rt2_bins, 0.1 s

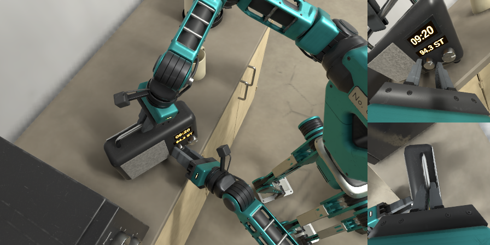R 567 -199 182, 45 -12 -89, 25 -94 25, 12. L 498 -151 55, 46 -86 -22, -68 -19 -71, 35. Camera 514 155 723, -7 -51 -86, -95 29 -10

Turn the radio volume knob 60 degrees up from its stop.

0 128 128 128 128 128 128 254 126 136 129 128 128 128 161
